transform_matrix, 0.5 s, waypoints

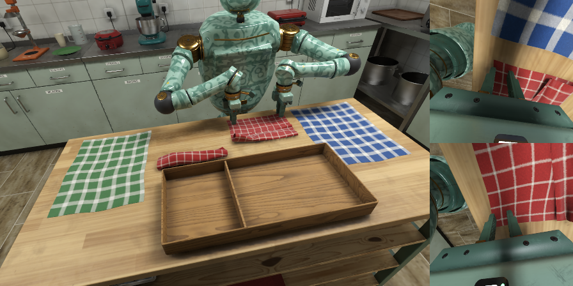R 338 -96 14, -1 1 -100, 100 -2 -1, 24. L 342 134 15, -1 0 -100, 100 -2 -1, 26. Base. Camera 1196 -319 606, -77 11 -63, 20 98 -6
right matrix: 0.018 1.000 -0.009 0.338 1.000 -0.018 0.008 -0.096 0.007 -0.009 -1.000 0.014; gripper: 0.024
left matrix: 0.025 1.000 -0.013 0.342 1.000 -0.025 0.001 0.134 0.001 -0.013 -1.000 0.015; gripper: 0.026
base: 0.000 0.000 0.000

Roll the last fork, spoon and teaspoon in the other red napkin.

right matrix: 0.027 1.000 -0.015 0.338 1.000 -0.027 0.004 -0.096 0.004 -0.015 -1.000 0.010; gripper: 0.019
left matrix: 0.033 0.999 -0.009 0.343 0.999 -0.033 0.000 0.134 -0.001 -0.009 -1.000 0.010; gripper: 0.019
